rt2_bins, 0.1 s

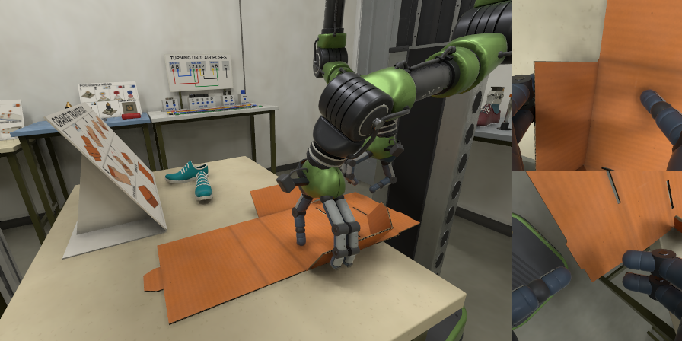R 267 22 804, 46 -10 -88, 74 -50 44, 44, tips 0 -31 130, 12 30 130, -12 30 131. L 548 121 812, 20 20 -96, -16 -96 -24, 87, tips 0 52 146, 12 -51 147, -12 -52 147. Base. Camera 843 359 1086, -55 -77 -34, -80 59 -5

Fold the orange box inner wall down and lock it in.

0 129 128 122 129 129 126 165 128 128 128 128 128 128 128 128 128 128 128 128 128 128 128 57 128 128 128 128 128 128 128 128 128 128 128 128
